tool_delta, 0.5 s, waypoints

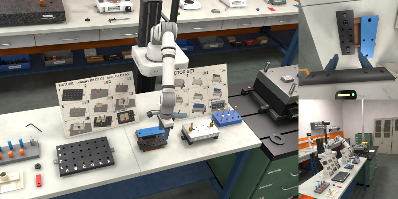R 160 1067 1052, 1 100 0, -34 0 94, 64. Base. Camera 1150, 5 63 78, 100 -8 0

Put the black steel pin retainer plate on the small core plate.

R558500518499501501500 B500500500
